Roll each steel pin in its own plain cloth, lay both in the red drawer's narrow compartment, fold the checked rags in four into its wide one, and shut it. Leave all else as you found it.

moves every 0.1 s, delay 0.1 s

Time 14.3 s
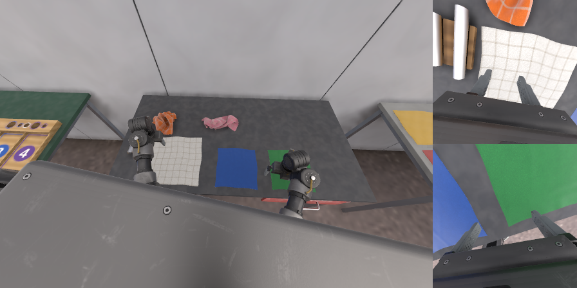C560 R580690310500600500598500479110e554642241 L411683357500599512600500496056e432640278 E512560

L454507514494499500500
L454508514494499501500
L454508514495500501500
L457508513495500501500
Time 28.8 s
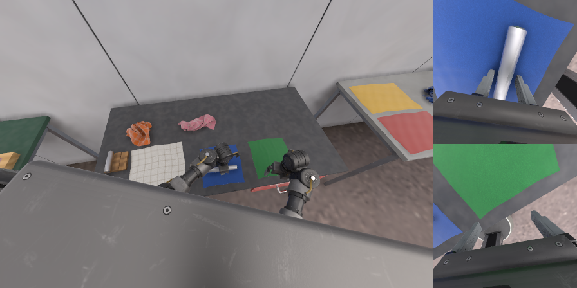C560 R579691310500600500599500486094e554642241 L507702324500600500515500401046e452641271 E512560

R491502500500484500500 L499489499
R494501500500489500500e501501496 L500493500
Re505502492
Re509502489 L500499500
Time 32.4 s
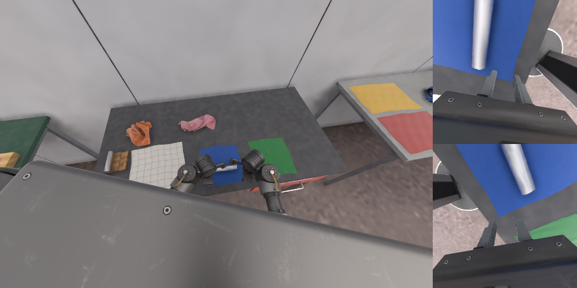C560 R536695311500600500507500600037e554642238 L487696305499600500514500401036e440644246 E512560

R494504500500482500500 L495502496
R496505499500484500500 L497503497
R498506500500490500500 L499504498
R500508500 L500507499
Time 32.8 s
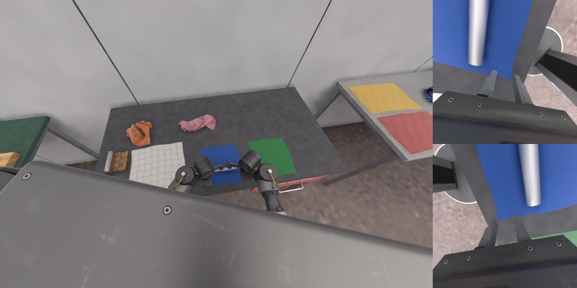C560 R534697311500600500486500599034e554642240 L486697304499600500514500401036e438644245 E512560

R500511500 L500511500
R500514500 L500515500
R500516500 L499516500
R501514500 L500515500
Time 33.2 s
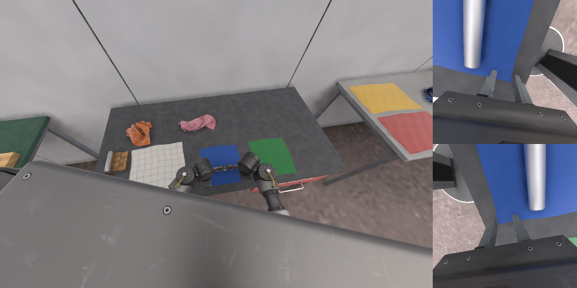C560 R534702311501600500486500599034e558642241 L486702304499600499515500401036e436644247 E512560

R500509500 L500509500
hold
L500500500
hold
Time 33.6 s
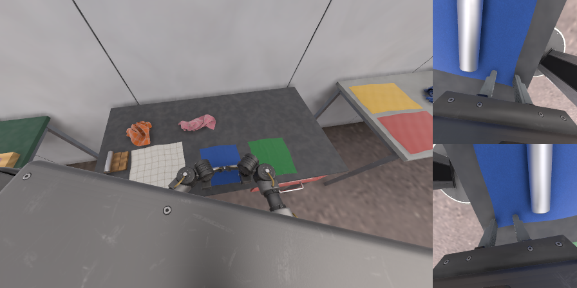C560 R534705311501600500486500599034e560642242 L485705304499600500514500401036e435644248 E512560

hold
R500501501 L500502501
R499504503 L500504503
R500504504 L499504503
hold
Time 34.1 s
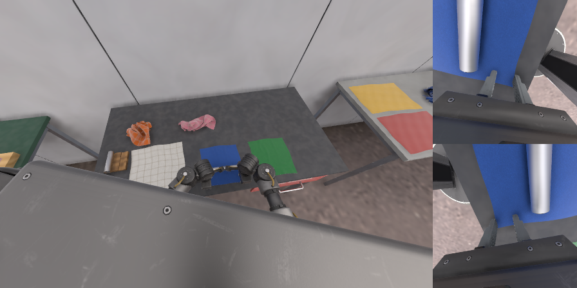C560 R534705312500600500486500599034e561642243 L486706305499600500514500401036e435644249 E512560

L499501501500500500497
L500501500
hold
hold
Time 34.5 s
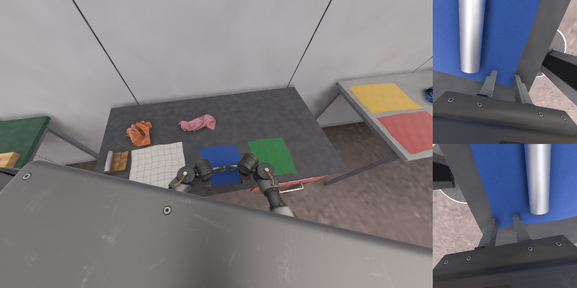C560 R534706312500600500486500599034e561642243 L486706305500600500514500401033e435644249 E512560

hold
R500501500 L499502500
R499502500 L499503500
R500502500
L500504500500500500500
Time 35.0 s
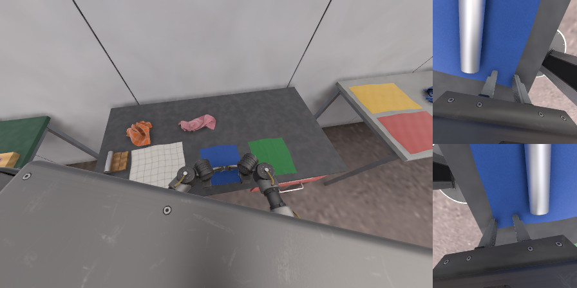C560 R534706312500600500486500599034e561642244 L485706305500600500514500401033e435644250 E512560

R500502500
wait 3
L499503500
R500501500500500501495 L499502500500500500497
R500501501 L499502501
R500501502500500500490 L499502502500500500491
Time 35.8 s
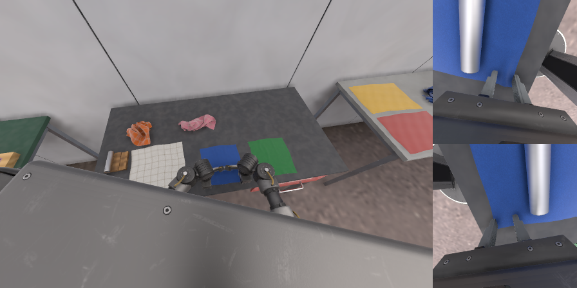C560 R534706312500600500486500599034e561642243 L485706305500600500514500401032e435644249 E512560

R500501502500500500490 L499502502
R500501502500500500497 L499502502500500500497
R499501503 L499502503
R499501503500500500495 L499502503500500501496
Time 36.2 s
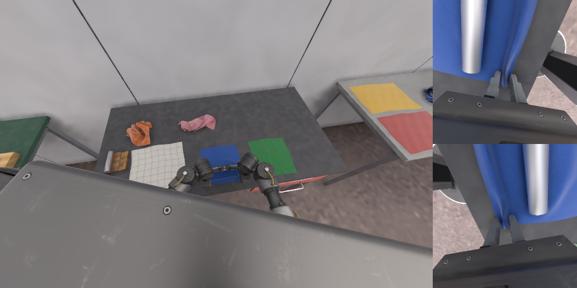C560 R534706313500600500486500599021e561642244 L485706306500600500514500401021e435644250 E512560

R500501503 L499502503
R500501503500500500496 L499502503500500500495
R500501503 L499502503
R500501503500500500497 L499502502500500500497
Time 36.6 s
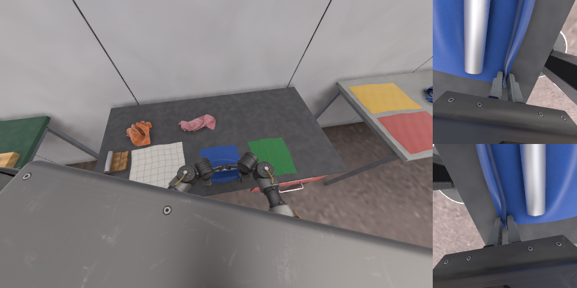C560 R534706314500600500486500599012e561642245 L485706307500600500514500401012e435644250 E512560

R500501503 L499502503
R499501503500500500497 L499502503500500500497
L499502503
R500501502 L499502502
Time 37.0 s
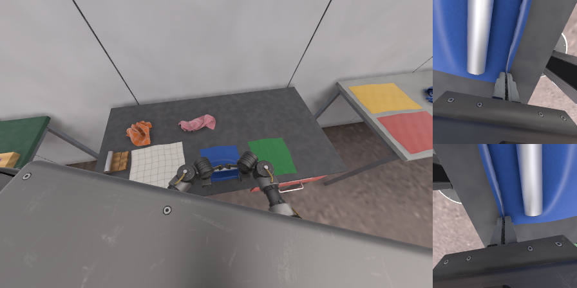C560 R534706315500600500486500599002e561641246 L485706308500600500514500401002e436644251 E512560

R500501502 L499502502
R500501503 L499502503
hold
hold
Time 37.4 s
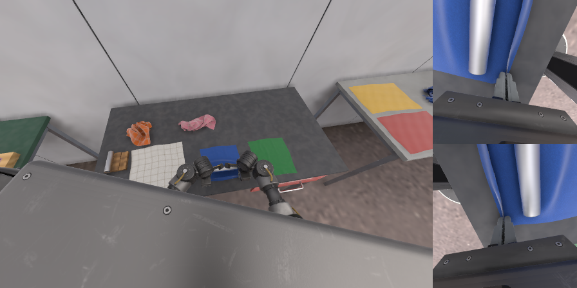C560 R534706316500600500486500599002e560641247 L485706309500600500514500401002e436644251 E512560

hold
hold
hold
R500493502 L499494502
R500486504 L499487504
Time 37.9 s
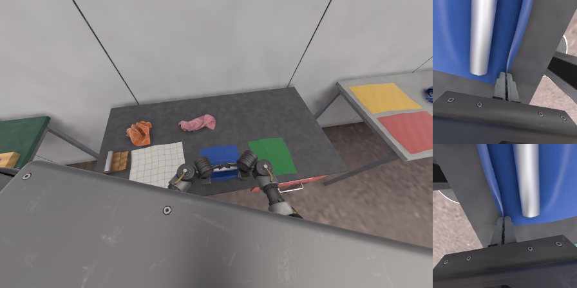C560 R534705316500600500486500599002e560641247 L485705309500600500514500401002e436644251 E512560

R499480508 L499481508
R498481510 L498481510
R498484512 L498484512
R498489513 L498489513
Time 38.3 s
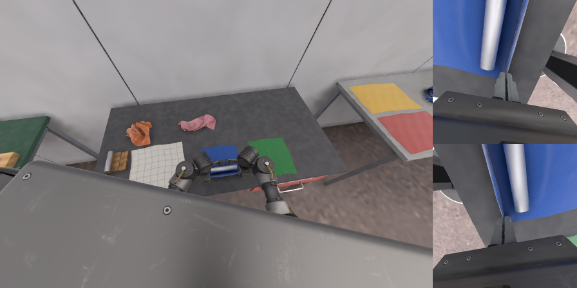C560 R533698319500600500486500599002e555641249 L484698312500600500514500401002e441644250 E512560

R499492514 L499493513
R499495513 L498495513
R498497512 L498497512500500501500
R498499512 L498499512
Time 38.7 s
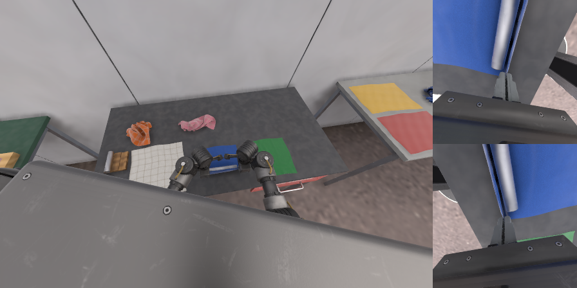C560 R532696324500600500486500599002e554639253 L484696317500600500514500401002e444644253 E512560

R498500512 L499501512
R499501512 L498501512
R499502510 L499501511
R499502510 L498501509
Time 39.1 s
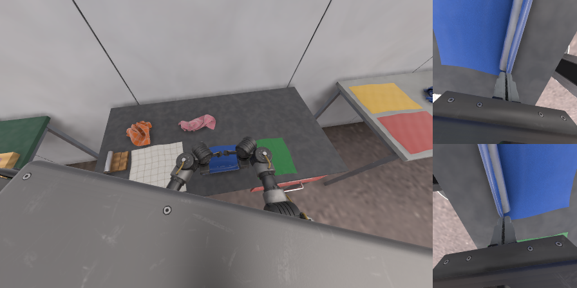C560 R532696328500600500486500599002e555638258 L483696322499600500514500401002e445643256 E512560

R499502509 L499502508
R499501508 L499502508
R499501505 L499501506
hold
